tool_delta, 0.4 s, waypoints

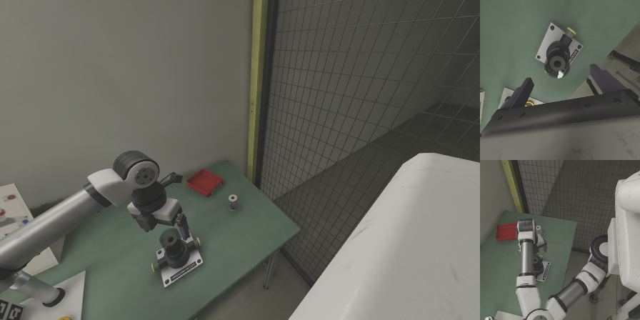R -211 429 255, 0 100 0, 98 0 -20, 110. Base. Camera 1394, 0 58 82, 100 0 0

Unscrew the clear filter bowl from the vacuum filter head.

R506495570500500525462 B500500500
